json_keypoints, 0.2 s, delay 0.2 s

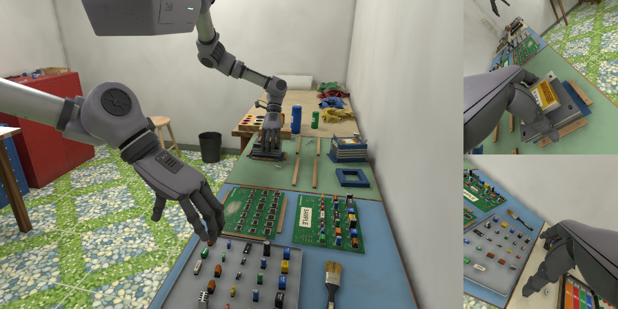R 219 -350 1000, 0 0 -100, 100 0 0, 96, tips 15 -12 123, 26 105 124, 5 106 125, -16 106 122, -40 102 103. L 231 459 832, -1 0 -100, 0 100 0, 96, tips 15 11 123, 26 -105 125, 5 -106 125, -16 -107 122, -39 -99 104. Base. Camera 419 -754 1316, -25 88 -40, 96 27 -2
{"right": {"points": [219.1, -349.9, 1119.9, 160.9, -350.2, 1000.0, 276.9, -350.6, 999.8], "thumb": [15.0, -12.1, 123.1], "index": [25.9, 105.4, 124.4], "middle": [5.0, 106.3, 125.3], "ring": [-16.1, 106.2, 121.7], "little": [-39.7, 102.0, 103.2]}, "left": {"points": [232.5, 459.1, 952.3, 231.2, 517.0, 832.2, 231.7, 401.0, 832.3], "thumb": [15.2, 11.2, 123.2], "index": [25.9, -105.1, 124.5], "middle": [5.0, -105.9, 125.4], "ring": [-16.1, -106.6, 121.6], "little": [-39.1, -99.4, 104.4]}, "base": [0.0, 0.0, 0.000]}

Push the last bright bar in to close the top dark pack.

{"right": {"points": [219.1, -350.1, 1119.7, 160.9, -350.3, 999.8, 276.9, -350.8, 999.6], "thumb": [15.0, -12.0, 123.1]}, "left": {"points": [232.3, 459.0, 951.9, 231.2, 512.2, 831.9, 231.5, 405.5, 831.9], "thumb": [15.8, -0.8, 126.6], "index": [25.1, -94.0, 127.8], "middle": [5.0, -106.1, 125.4], "ring": [-16.6, -106.7, 121.6], "little": [-40.1, -101.7, 103.6]}, "base": [0.0, 0.1, 0.000]}
